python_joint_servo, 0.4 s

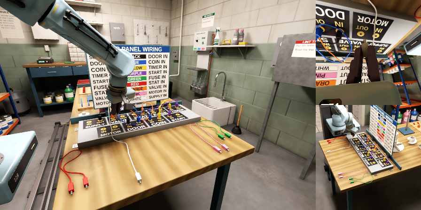R joints 44 40 54 106 -36 67 -120, 517 -14 128, -14 28 -95, -90 -44 0, 11. Torso joints 446. Base. Camera 445 -574 358, 40 85 -35, 91 -42 1
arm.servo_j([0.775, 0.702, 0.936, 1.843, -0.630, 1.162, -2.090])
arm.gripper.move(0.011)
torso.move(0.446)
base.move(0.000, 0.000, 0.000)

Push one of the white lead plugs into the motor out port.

arm.servo_j([0.766, 0.897, 0.991, 1.788, -0.526, 1.208, -2.169])
arm.gripper.move(0.000)
